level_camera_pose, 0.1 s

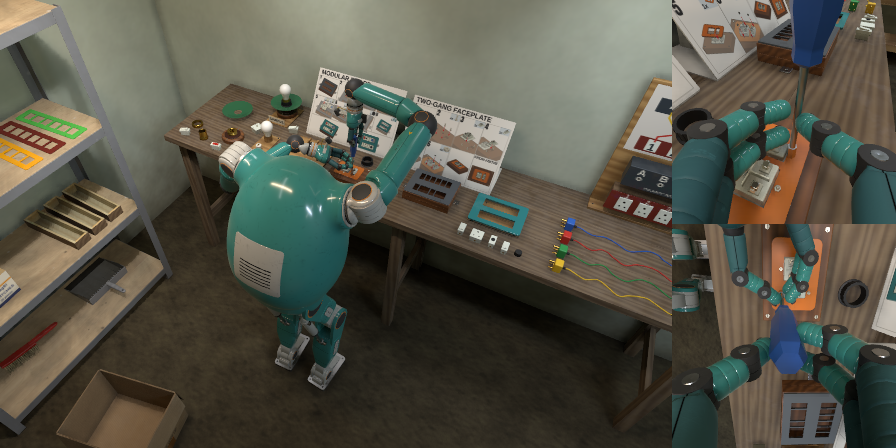R 69 1134 1489, 2 100 4, 39 -5 92, 12, tips 0 -15 144, 12 17 146, -12 11 146. L 53 1256 1507, 94 33 -11, -12 1 -99, 3, tips 0 18 145, 12 -3 145, -12 -2 145. Base. Camera 2171, 0 73 68, 100 0 0
R517783622502600504539495592012t500500500i500500500m500500500 L513814627594533489488501401003t500500500i500500500m500500500 B500500500

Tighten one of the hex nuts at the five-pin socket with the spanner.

R517784622502600503549496587000t500517492i500482492m500489496 L514814627594533489488501401000t500493498
